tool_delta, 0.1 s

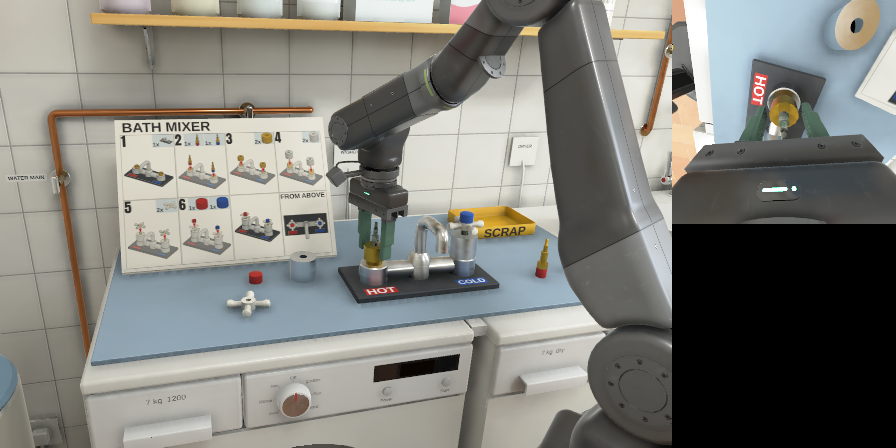R 82 385 895, 0 100 0, -57 0 82, 50. Base. Camera 471, 1 36 93, 100 -3 0

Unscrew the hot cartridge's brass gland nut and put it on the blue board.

R501500500500500501500 B500500500
